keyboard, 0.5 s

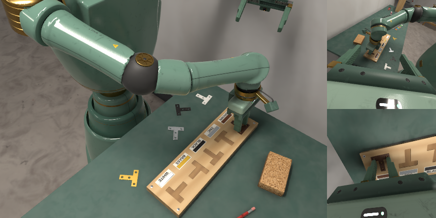R 239 645 531, 7 99 -7, -67 0 -75, 28. L 276 404 714, -40 40 -83, -91 -3 42, 110. Camera 676, 0 74 68, 100 0 0

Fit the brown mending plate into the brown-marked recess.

R> a5 r15 w6 q5 l2
